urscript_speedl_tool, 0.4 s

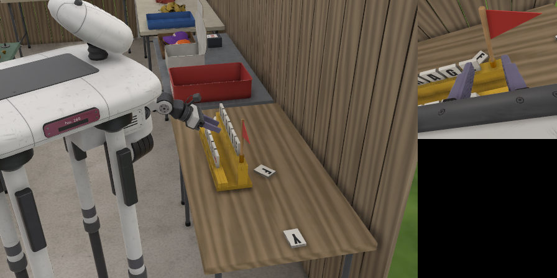R 14 833 1513, 86 50 10, 12 -1 -99, 44. Base. Camera 1120, -1 51 86, 100 2 0

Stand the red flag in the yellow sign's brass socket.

speedl(in_tool([0.005, 0.000, -0.011, 0.00, 0.00, 0.00]), a=5)
rq_move(152)
set_base([0.000, 0.000, 0.000])
